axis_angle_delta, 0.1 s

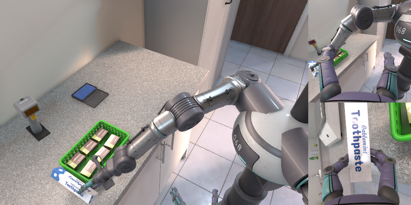R 563 -74 92, 79 7 -61, -50 -50 -70, 28, tips 0 -20 95, 8 20 96, -8 19 97. L 292 96 287, -13 -99 -7, -97 14 -21, 83, tips 0 50 96, 8 -49 97, -8 -49 97. Camera 441 301 810, -18 -68 -71, -97 24 1

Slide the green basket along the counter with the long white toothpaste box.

right position: -0.3 -0.1 -2.4; rotation: -0.44 0.80 0.40 1.2; gripper: 1.3; thumb: 0.0 3.4 -2.2; index: 0.0 -3.1 -1.6; middle: 0.0 -3.1 -1.6
left position: 0.0 0.0 0.0
